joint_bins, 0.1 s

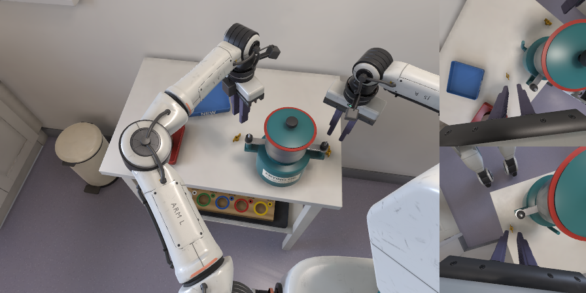R joints 111 4 -112 64 -62 83 -97, 533 -16 142, 0 0 -100, 50 87 0, 24. L joints 113 36 -109 73 -71 91 -17, 553 259 179, 0 0 -100, -77 -63 0, 24. Torso joints 354. Base. Camera 49 233 890, 48 9 -87, 10 -99 -5

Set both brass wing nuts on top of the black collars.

118 128 126 127 120 121 102 47 122 128 120 128 127 114 139 47 129 128 128 128
